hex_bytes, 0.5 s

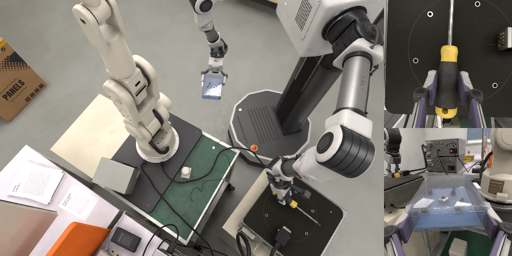R 52 1011 715, -15 0 -99, -99 0 15, 87. L 321 1065 192, 32 91 -27, -64 0 -77, 32. Camera 1174, -4 90 43, 100 5 0

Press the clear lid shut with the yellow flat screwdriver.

8008008008008008004568147F59447F57F982C79B
